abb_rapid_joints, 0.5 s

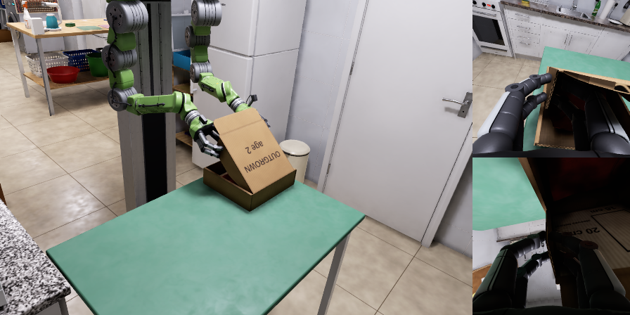R joints -12 -21 9 119 150 51 103, 545 -147 170, 90 0 -43, 7 99 15, 0, tips 18 -12 147, 18 4 143, -18 10 146, -18 -5 143. L joints -23 -43 53 87 -21 -46 148, 545 97 168, 90 0 -43, 6 -99 14, 0, tips 19 10 145, 18 -6 145, -18 -14 146, -18 2 144. Torso joints 829. Base. Camera 1304 -947 747, -57 67 -48, 73 68 7
T_ROB_R: MoveAbsJ [-12.1,-20.6,8.6,118.7,150.5,51.1,103.0], vmax, fine, tool0;
T_ROB_R: g_MoveTo 0.0;
T_ROB_R: Set_thumb [18.0,-12.2,146.5];
T_ROB_R: Set_index [18.4,3.7,143.0];
T_ROB_R: Set_middle [-18.4,10.2,146.1];
T_ROB_R: Set_ring [-18.4,-5.0,143.0];
T_ROB_L: MoveAbsJ [-22.9,-42.9,53.2,87.1,-21.4,-46.0,148.0], vmax, fine, tool0;
T_ROB_L: g_MoveTo 0.0;
T_ROB_L: Set_thumb [18.6,9.9,145.1];
T_ROB_L: Set_index [18.4,-5.7,145.5];
T_ROB_L: Set_middle [-18.4,-13.5,146.1];
T_ROB_L: Set_ring [-18.4,1.8,144.5];
Set_torso [828.7];
Set_base [0.0,0.0,0.0];

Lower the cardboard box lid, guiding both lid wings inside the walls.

T_ROB_R: MoveAbsJ [-12.8,-21.8,6.0,117.5,148.7,42.9,109.5], vmax, fine, tool0;
T_ROB_R: Set_thumb [18.4,-8.0,144.8];
T_ROB_R: Set_index [18.4,0.4,141.5];
T_ROB_R: Set_middle [-18.4,5.2,144.3];
T_ROB_R: Set_ring [-18.4,0.9,140.5];
T_ROB_L: MoveAbsJ [-24.0,-42.3,48.9,87.5,-28.9,-41.5,153.4], vmax, fine, tool0;
T_ROB_L: Set_thumb [18.7,7.6,144.4];
T_ROB_L: Set_index [18.4,0.5,143.3];
T_ROB_L: Set_middle [-18.4,-4.5,142.1];
T_ROB_L: Set_ring [-18.4,-4.8,141.4];
Set_base [-0.2,0.0,0.0];
